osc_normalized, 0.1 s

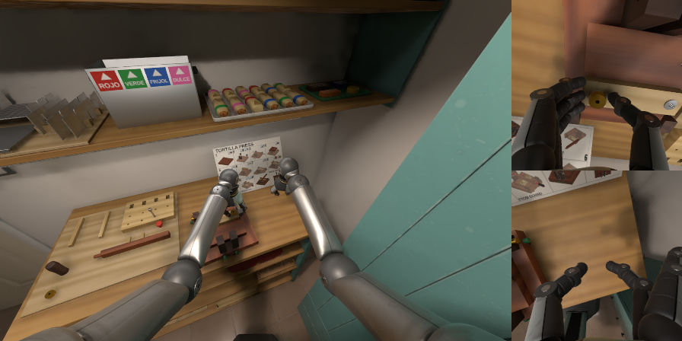R 701 -132 173, 30 -4 -95, 14 -99 8, 27, tips 0 -23 145, 23 101 130, 0 22 147, -23 101 131. L 631 105 109, 2 0 -100, -43 90 -1, 33, tips 0 26 145, 23 -25 146, 0 -25 147, -23 -25 147. Base. Head 0 41. Camera 141 0 811, 75 0 -66, 0 -100 0

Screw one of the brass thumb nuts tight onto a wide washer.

[0.000, 0.000, 0.000, 0.000, 0.000, 0.000, 0.57, 0.000, 0.000, 0.000, 0.000, 0.000, 0.000, 0.000, 0.000, 0.000, 0.000, 0.000, 0.000, 0.010, -0.006, 0.001, -0.007, 0.004, 0.340, 0.47, 0.000, 0.000, 0.000, 0.000, 0.000, 0.000, 0.000, 0.000, 0.000, 0.000, 0.000, 0.000, 0.000, 0.000, 0.000, 0.000, 0.000]
